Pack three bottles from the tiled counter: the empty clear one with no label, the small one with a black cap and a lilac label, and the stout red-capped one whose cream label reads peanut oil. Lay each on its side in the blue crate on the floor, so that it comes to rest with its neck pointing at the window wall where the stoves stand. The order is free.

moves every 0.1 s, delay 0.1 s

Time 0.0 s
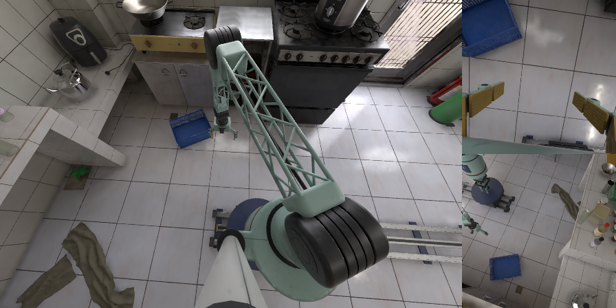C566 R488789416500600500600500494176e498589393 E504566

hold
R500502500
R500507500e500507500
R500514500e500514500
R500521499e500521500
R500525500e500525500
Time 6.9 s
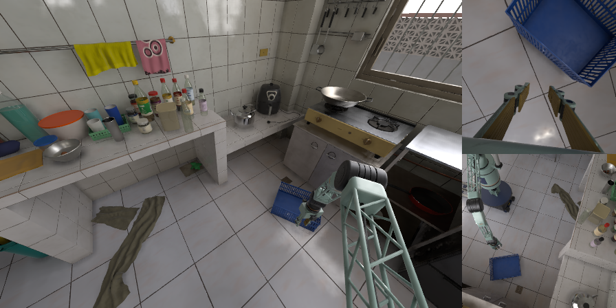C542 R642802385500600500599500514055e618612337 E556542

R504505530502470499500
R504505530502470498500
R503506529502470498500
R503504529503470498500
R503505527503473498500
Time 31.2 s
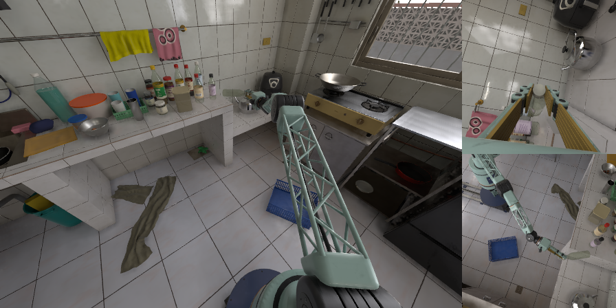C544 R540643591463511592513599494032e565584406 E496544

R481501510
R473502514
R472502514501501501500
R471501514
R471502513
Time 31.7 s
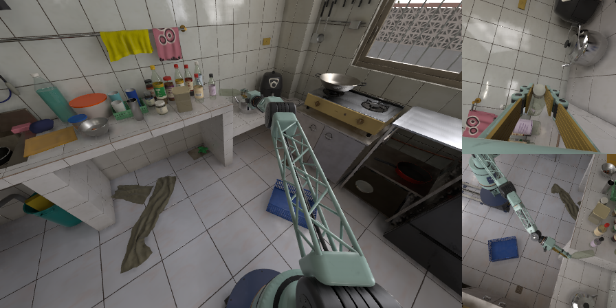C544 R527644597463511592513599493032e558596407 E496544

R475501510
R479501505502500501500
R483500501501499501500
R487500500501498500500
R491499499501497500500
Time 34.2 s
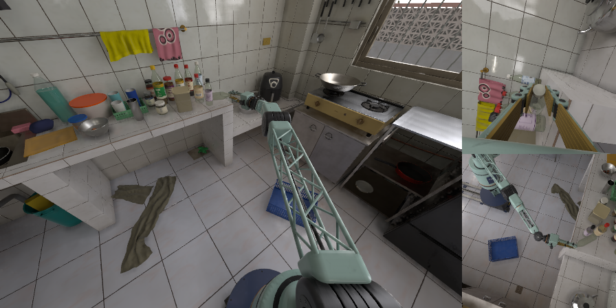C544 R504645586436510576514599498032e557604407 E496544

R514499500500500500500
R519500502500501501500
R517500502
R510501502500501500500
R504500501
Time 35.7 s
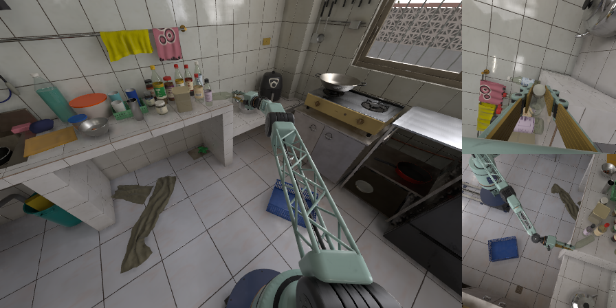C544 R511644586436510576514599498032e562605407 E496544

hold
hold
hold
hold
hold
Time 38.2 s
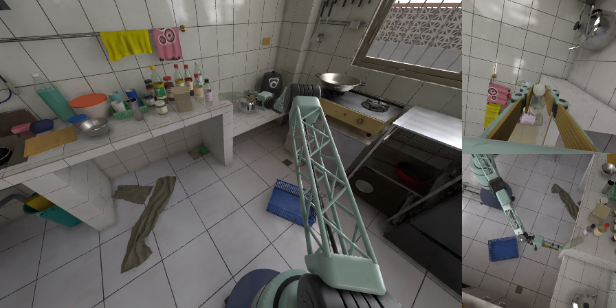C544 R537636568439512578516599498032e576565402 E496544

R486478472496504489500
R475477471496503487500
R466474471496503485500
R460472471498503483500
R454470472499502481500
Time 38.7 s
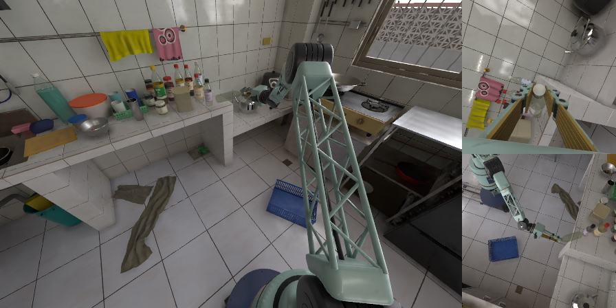C544 R527626555448524582534594494032e567537393 E496544

R452470473499501480500
R451471475500500480500
R449472476500500481500
R447474478500499481500
R446475479500498481500
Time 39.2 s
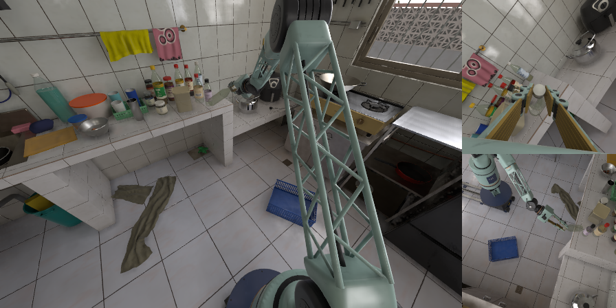C544 R503611542461538584563577495032e547510378 E496544

R446477480500497482500
R445479481501496482500
R447481483500495483500
R450484485500495485500
R452486486499495486500
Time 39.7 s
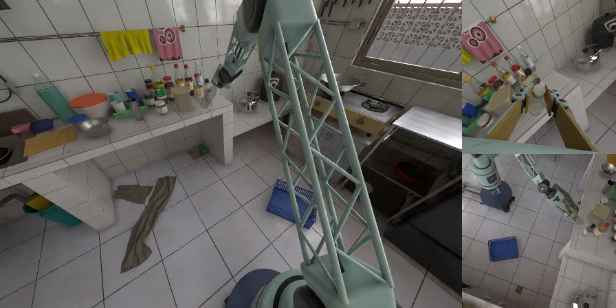C544 R475600532470549582585553500032e528498366 E496544

R448489486499493485500
R447489487499492485500
R453491489499493488500
R463495490498494491500
R467497491499493492500
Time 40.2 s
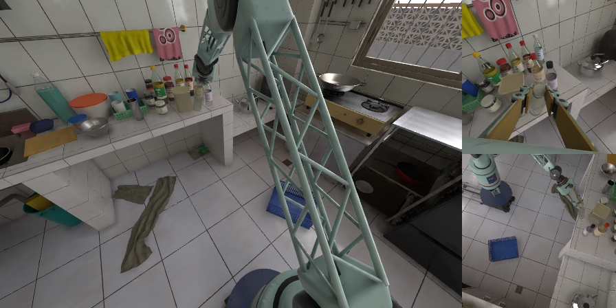C544 R449595525475558577595528510032e511497360 E496544

R461497490498491491500
R450497489497489489500
R443497487496487487500
R440497486496485487500
R441500487496483489500
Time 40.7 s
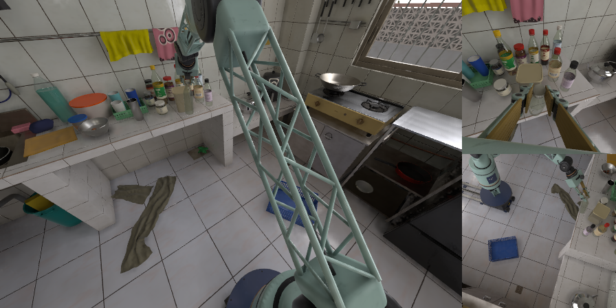C544 R423593518473569568595509529032e498504360 E496544

R443504491496481491500
R451507499497483494500
R464510510499489497500
R478513516500495500500
R489514514
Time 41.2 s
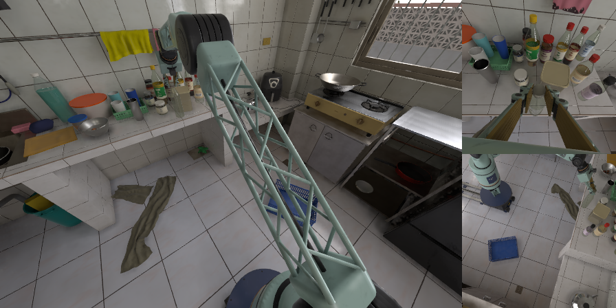C544 R402596518469576557587500549032e488520366 E496544

R497512509
R500510504
R501508501
hold
hold
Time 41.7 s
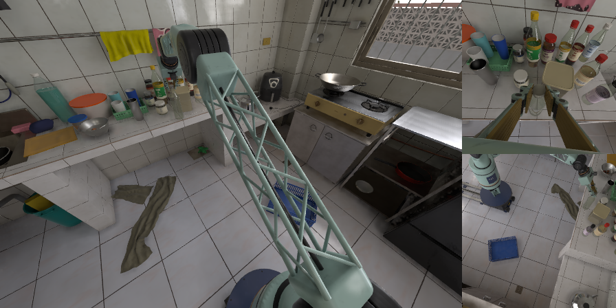C544 R400601521467575557587500549032e486527370 E496544

hold
hold
R500501501500500499538
hold
R499500500500500500500
R500499500
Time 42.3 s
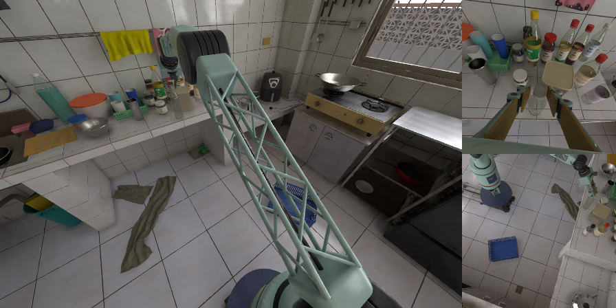C544 R400602521468575557587500549053e486527370 E496544

hold
hold
R500501500500500500530
R500503499501500501500
R500507499503500502500
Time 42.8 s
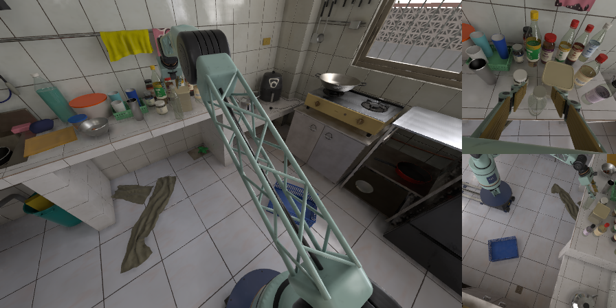C544 R400602521467575557587500549076e486527370 E496544

R501510499505500502500
R501512498506500503500
R501516497508500504500
R502520496510500505500
R502523496511500506500
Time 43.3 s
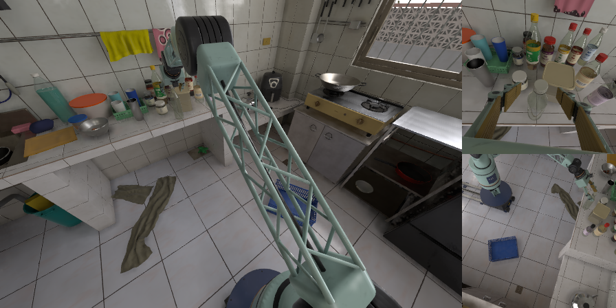C544 R401608520463566565587500549100e487521367 E496544

R503522496512500507500
R502523497512500507500
R502523496513500507500
R502523496513500508500
R502523496514500508500
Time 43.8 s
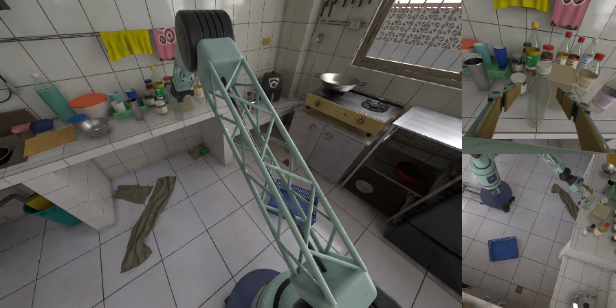C544 R402620518456545578587500549100e488518366 E496544

R501524498515500508500
R500523497515500508500
R501523497515500509500
R502520497516500509500
R501518498514500508500
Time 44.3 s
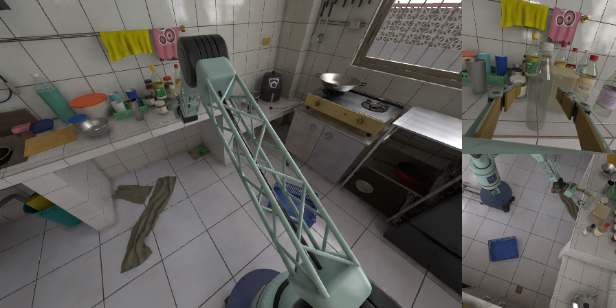C544 R403633516451515586587500549100e484534373 E496544

R501513498511500506500
hold
R500502501503500501500
hold
hold
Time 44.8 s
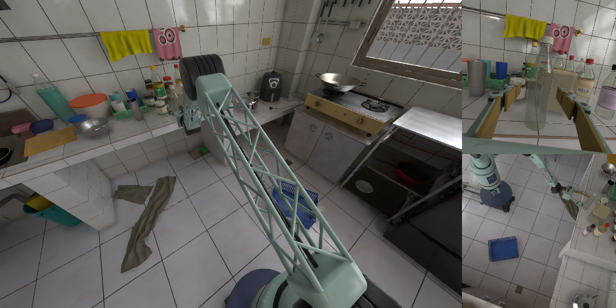C544 R403636515451504587587500549100e482542376 E496544

R496501506500500501492
R493503512
R492504515
R493502513
R496502508
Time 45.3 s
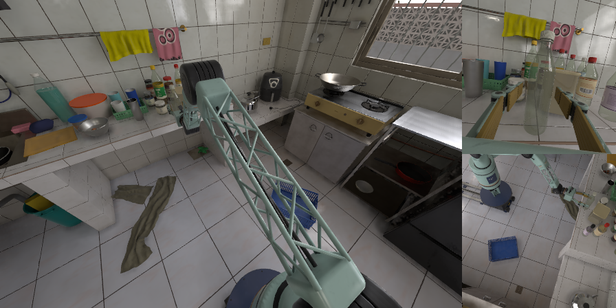C544 R401637520451503587587501549092e482546378 E496544

hold
hold
R500500500500500500466
hold
hold
hold
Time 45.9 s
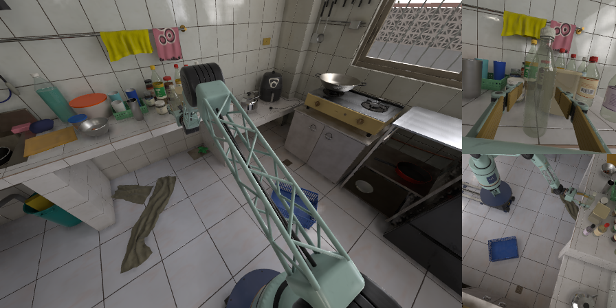C544 R400638521451503587587500549091e481548378 E496544

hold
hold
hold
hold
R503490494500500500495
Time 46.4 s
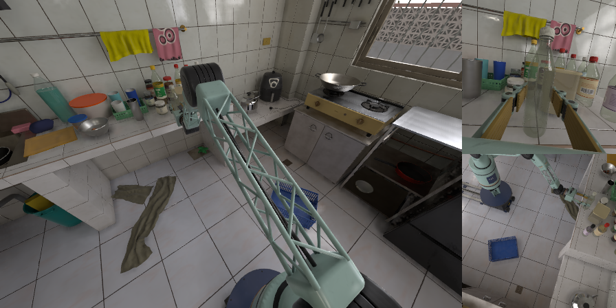C544 R400637521451503587587500549062e481548378 E496544

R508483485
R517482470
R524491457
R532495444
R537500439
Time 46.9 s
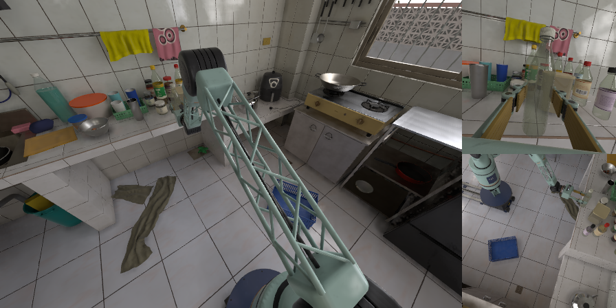C544 R408632507451503587587500549063e485531372 E496544

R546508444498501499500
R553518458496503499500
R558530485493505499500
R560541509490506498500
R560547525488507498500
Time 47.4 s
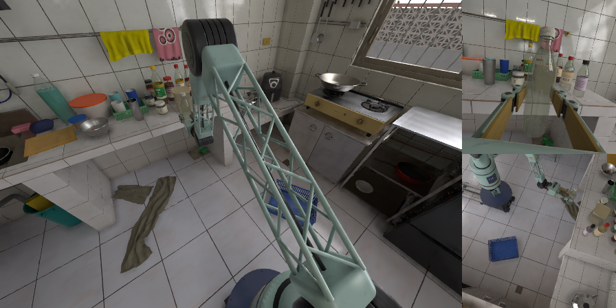C544 R431637487454509589589502546064e491522370 E496544

R560547528488508498500
R559545527488509498500
R560545523487509498500
R561545520487509498500
R562545518487509498500
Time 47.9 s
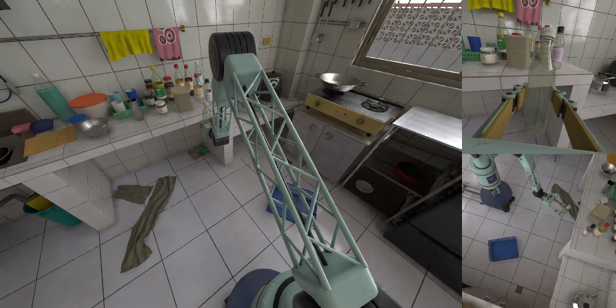C544 R462662500466527590594508533061e506530381 E496544

R563544515488509498500
R564545512487509499500
R564544509487509499500
R564543507487510499500
R565543504488510500500
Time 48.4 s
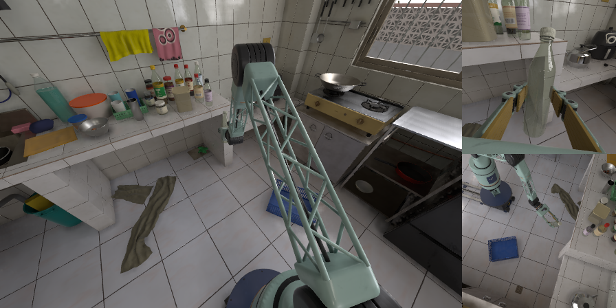C544 R494685508479546586598512518061e523537390 E496544

R566542501488510500500
R566541497488510500500
R565542494487510501500
R565541492488510501500
R566541490488510501500
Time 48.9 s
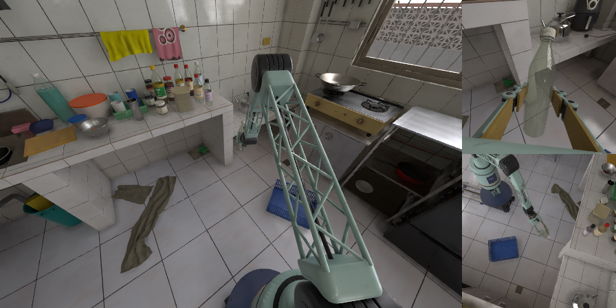C544 R532709508493565576599515496061e544547397 E496544

R566540485487510501500
R565538483487510501500
R564538479487511502500
R564539477488511502500
R563537474488511502500
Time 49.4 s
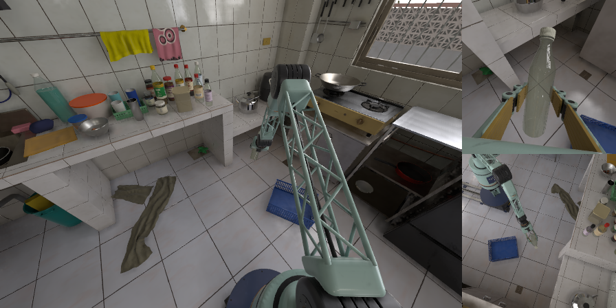C544 R562728501501579562596516478061e560554400 E496544

R563537471487511502500
R562535468487511502500
R561535464487511503500
R559534461488511504500
R558532459488512504500
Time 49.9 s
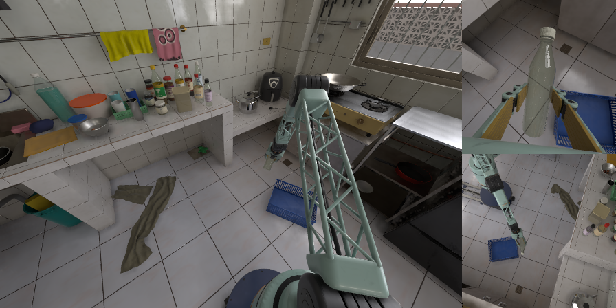C544 R598749483507591540588514455061e586566401 E496544

R556531456487512504500
R555529455487511505500
R555528451487511505500
R551528449488512506500
R548532448488512505500
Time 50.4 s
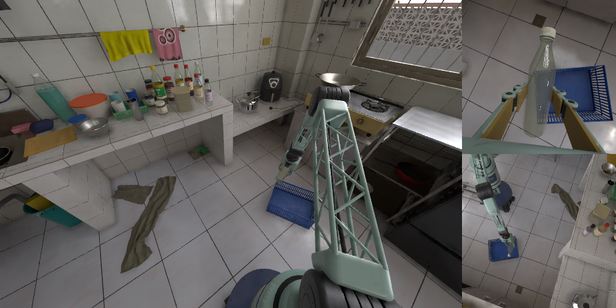C544 R623764463504598520577510437061e604574398 E496544

R544537449488512505500
R536548454488510504500
R529556461490508503500
R519561472494506502500
R510556483498504500500
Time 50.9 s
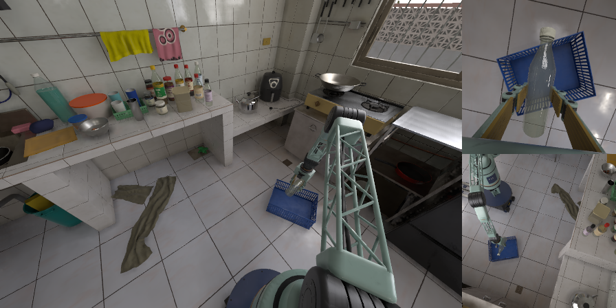C544 R644785438496600499563502422061e626595392 E496544

R504545492
R500532496500500498500
R499517499
R499506501501500499500
hold
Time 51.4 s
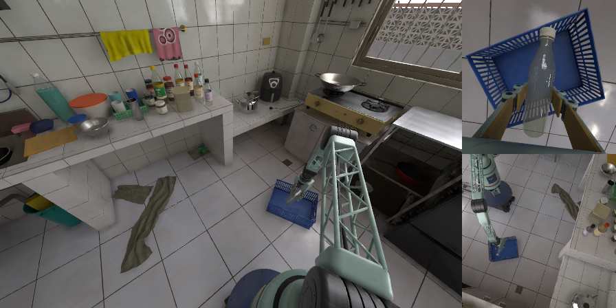C544 R647806433495600496560500420061e629615390 E496544

hold
R499511502
R499523504
R498538504
R499544504501501499500
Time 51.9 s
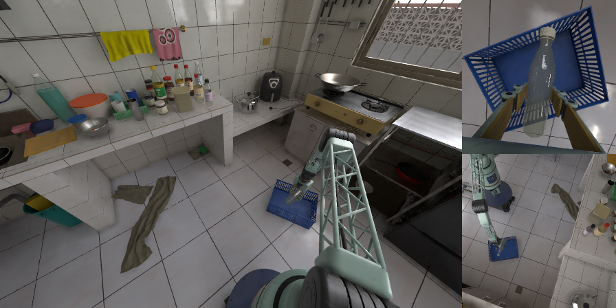C544 R647812434495600496560499420061e627625390 E496544

R499550502
R499551501
R500550501
R500548500
R500539500503500499500
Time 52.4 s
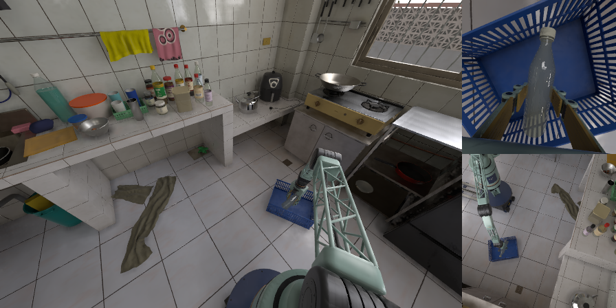C544 R646835435495600494559499420061e625649385 E496544

R500530500
R501521501
R501518500
R501510500
hold
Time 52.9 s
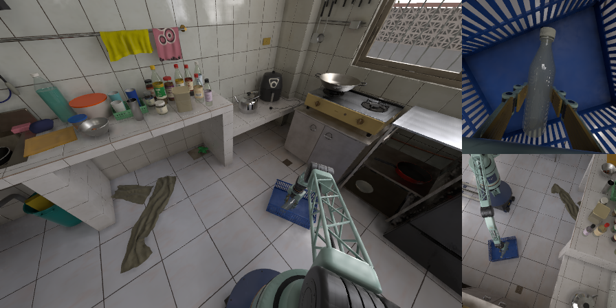C544 R646850435495600496559500420061e622668379 E496544

hold
hold
R500500500
R500502500
R501505500
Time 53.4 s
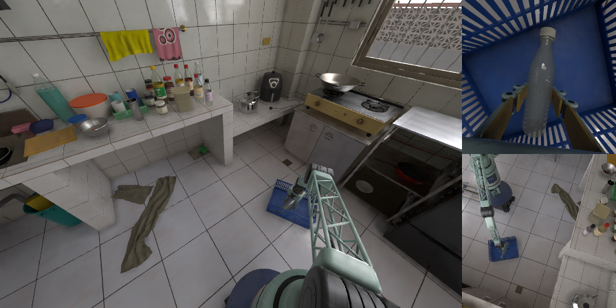C544 R646851435496600497559500419061e622669379 E496544

R501506500
R500506500
R500506500
R500507500
R500506501
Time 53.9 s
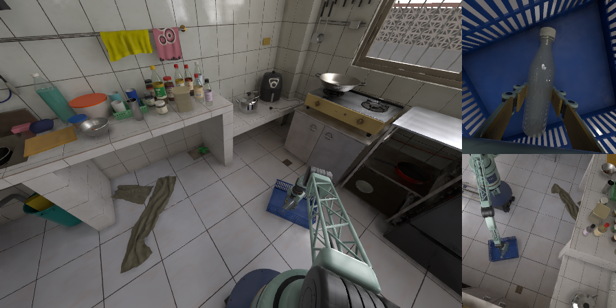C544 R647854435495600496559500419061e621673377 E496544

R500500500
hold
hold
hold
hold
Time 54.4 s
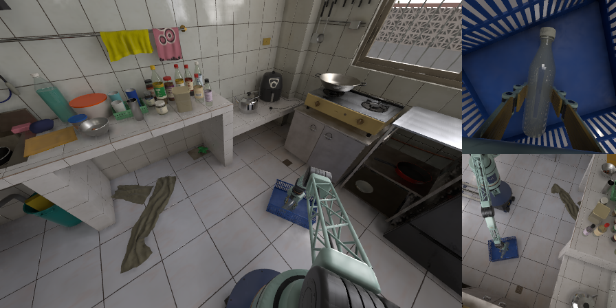C544 R647854435496600497559500419061e621673377 E496544

hold
R500500501500500500510
hold
R500499500500500500506
R500499500
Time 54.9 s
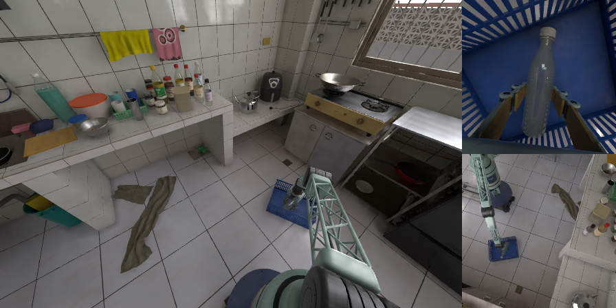C544 R647854435496600497559500419071e621673377 E496544

hold
hold
R500500500500500500506
hold
hold
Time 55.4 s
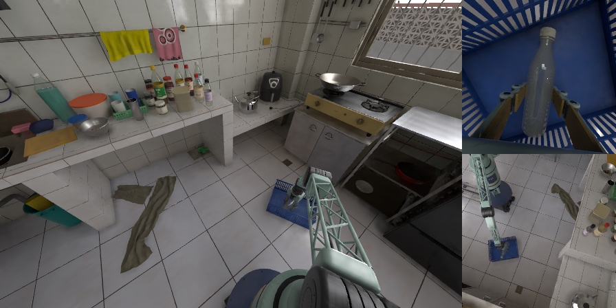C544 R647854435496600497559500419072e621673377 E496544

hold
R500499500
R500494500
R501488501
R501481501
R500476500
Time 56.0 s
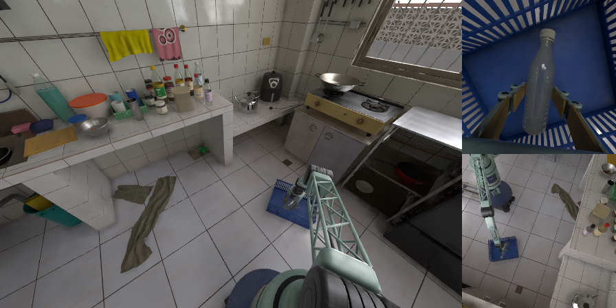C544 R647852435496600497559500419073e622669379 E496544

R500465500
R500456500
R501448500
R500445500
R500443500
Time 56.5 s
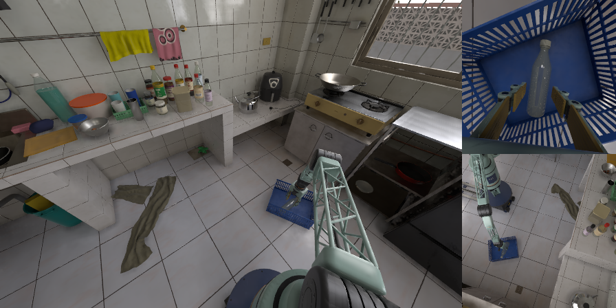C544 R647833435497600499559501420073e626644386 E496544

R500444500
R500451501
R500460500
R500477500
R500491500
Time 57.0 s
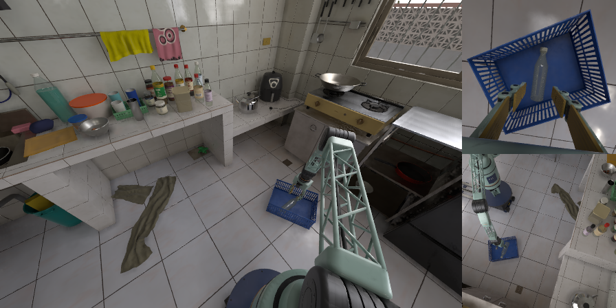C544 R647806435497600499559501419073e628615391 E496544

hold
hold
hold
hold
R500488501500500500532
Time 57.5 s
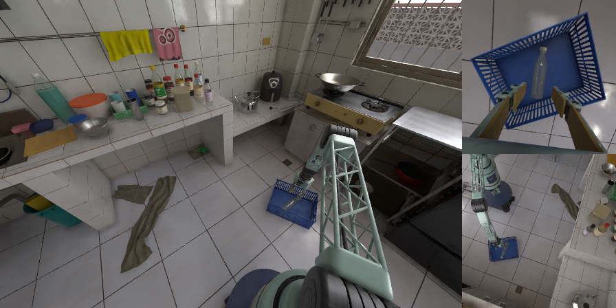C544 R647804435496600497559500420073e628614391 E496544

R499475503501499500500
R497460511502498499500
R493455517503497498500
R487452530505495497500
R480456542507492496500
